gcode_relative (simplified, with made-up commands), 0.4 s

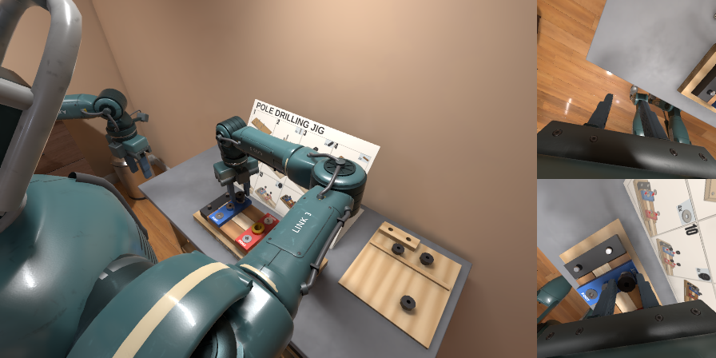R 457 21 92, -1 1 -100, 86 -50 -1, 34. L 364 305 142, -1 0 -100, 1 -100 0, 47. Base. Camera 35 -318 618, 65 37 -66, 48 -88 -2

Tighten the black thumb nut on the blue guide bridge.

T1 G91 G1 X0.0 Y0.0 Z0.0 A0.0 B0.0 C-0.7 S0.0
